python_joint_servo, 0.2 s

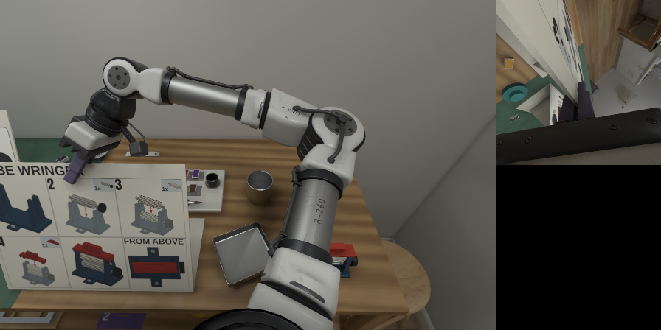R joints 28 97 -78 107 132 -66 -3, 577 342 245, -39 60 -70, -87 1 49, 3. Torso joints 655. Base. Head 0 45. Camera 252 0 599, 71 0 -71, 0 -100 0
arm.servo_j([0.486, 1.698, -1.362, 1.865, 2.305, -1.151, -0.058])
arm.gripper.move(0.003)
torso.move(0.655)
base.move(0.000, 0.000, 0.000)
head.move(0.000, 0.784)

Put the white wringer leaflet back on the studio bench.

arm.servo_j([0.488, 1.693, -1.363, 1.867, 2.305, -1.150, -0.059])
arm.gripper.move(0.000)
